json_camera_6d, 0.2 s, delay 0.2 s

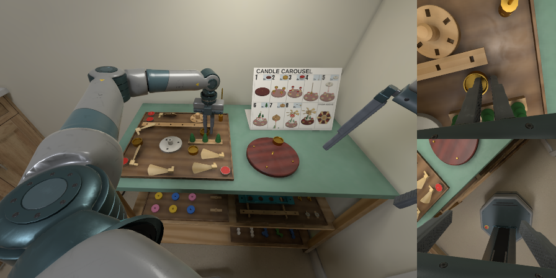R 292 57 316, -25 65 72, 60 69 -41, 128. L 1 -41 832, 0 73 68, 99 9 -9, 17. Base. Head 40 43. Camera 569, 0 -73 -68
{"right": {"position": [0.292, 0.057, 0.316], "rotation": [0.757, -0.331, 0.564, 0.603, 0.686, -0.407], "gripper": 0.128}, "left": {"position": [0.001, -0.041, 0.832], "rotation": [0.132, -0.677, 0.724, 0.991, 0.092, -0.095], "gripper": 0.017}, "base": [0.000, 0.000, 0.000], "head": [0.698, 0.749]}

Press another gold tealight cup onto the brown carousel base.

{"right": {"position": [0.292, 0.057, 0.316], "rotation": [0.757, -0.330, 0.564, 0.603, 0.686, -0.407], "gripper": 0.128}, "left": {"position": [0.001, -0.041, 0.832], "rotation": [0.132, -0.677, 0.724, 0.991, 0.092, -0.095], "gripper": 0.000}, "base": [0.000, 0.000, 0.000], "head": [0.698, 0.749]}
